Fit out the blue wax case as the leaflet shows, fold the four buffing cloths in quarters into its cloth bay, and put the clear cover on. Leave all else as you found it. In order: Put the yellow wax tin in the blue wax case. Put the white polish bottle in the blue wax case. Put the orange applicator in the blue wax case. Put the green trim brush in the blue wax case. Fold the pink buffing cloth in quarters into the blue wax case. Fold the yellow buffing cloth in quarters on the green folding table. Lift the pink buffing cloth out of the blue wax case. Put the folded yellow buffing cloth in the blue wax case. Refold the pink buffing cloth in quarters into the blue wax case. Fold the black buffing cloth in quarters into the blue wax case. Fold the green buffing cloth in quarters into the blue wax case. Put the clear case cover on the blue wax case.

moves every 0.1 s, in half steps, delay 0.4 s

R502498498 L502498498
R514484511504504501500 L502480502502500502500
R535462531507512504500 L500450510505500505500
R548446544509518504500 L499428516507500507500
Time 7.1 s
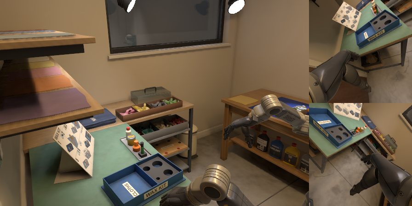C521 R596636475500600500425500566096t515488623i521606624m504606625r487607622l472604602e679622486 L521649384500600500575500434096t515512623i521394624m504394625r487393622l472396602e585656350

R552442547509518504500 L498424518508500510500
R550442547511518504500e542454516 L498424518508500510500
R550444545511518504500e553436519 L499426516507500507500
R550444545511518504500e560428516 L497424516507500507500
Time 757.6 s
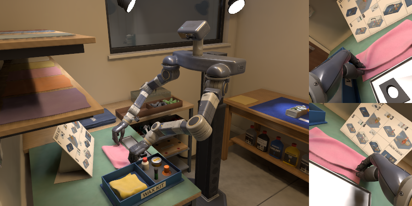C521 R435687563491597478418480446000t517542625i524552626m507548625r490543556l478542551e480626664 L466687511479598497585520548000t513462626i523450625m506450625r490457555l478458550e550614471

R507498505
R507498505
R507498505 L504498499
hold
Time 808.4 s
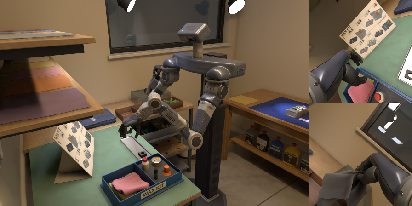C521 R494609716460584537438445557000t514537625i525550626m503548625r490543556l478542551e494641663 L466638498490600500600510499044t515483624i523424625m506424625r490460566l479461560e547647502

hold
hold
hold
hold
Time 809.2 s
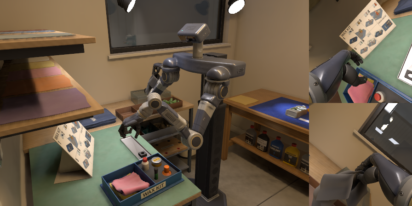C521 R493607715460583538440444557000t514537624i525550626m503548625r490543556l478542551e494640664 L466638498490600500600510499044t515483624i523424625m506424625r490460566l479461560e547647502

hold
hold
hold
hold
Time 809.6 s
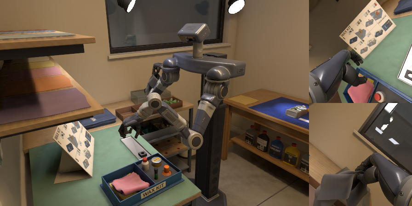C521 R493607715460583538440444557000t514537624i525550626m503548625r490543556l478542551e494640664 L466638498490600500600510499044t515483624i523424625m506424625r490460566l479461560e547647502

hold
hold
hold
hold
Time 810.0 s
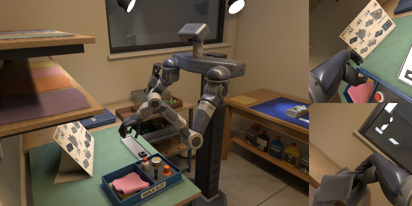C521 R493607715460583538440444557000t514537624i525550626m503548625r490543556l478542551e494640664 L466638498490600500600510499044t515483624i523424625m506424625r490460566l479461560e547647502

hold
R490496490
R474494477500498500500
R459492461500494500500e491514476
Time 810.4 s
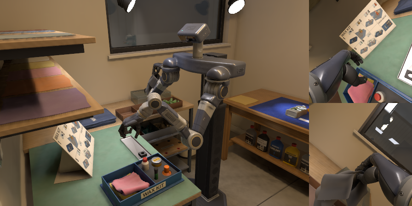C521 R493607715460583538440444557000t514537624i525550626m503548625r490543556l478542551e494640664 L466638498490600500600510499044t515483624i523424625m506424625r490460566l479461560e547647502

R450492453500492500500e489516473
R447490451500492498500e483512472
R445490450498492498500
R445490450498492500500
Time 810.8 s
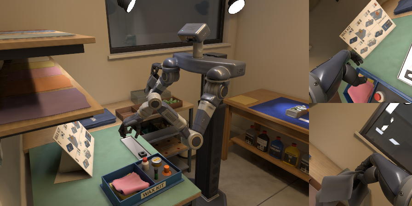C521 R486606709459583537438444555000t514537624i525550626m503548625r490543556l478542551e492642661 L466638498490600500600510499044t515483624i523424625m506424625r490460566l479461560e547647502

R447492449498492500500
R447490451498494500500
R448490453500494500500
R447490451500492500500
